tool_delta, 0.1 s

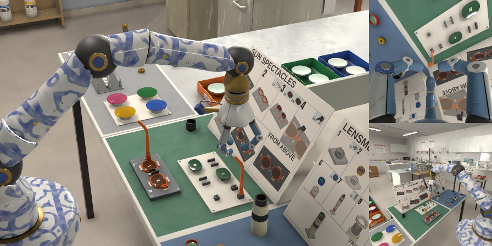R 119 862 1214, 0 100 1, 60 -1 80, 31, tips 0 -23 132, 20 12 133, -20 12 132. Base. Camera 1033, -1 54 84, 100 1 0

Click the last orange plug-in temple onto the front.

R494499506500500500499t500499500i500501500m500500500 B500500500
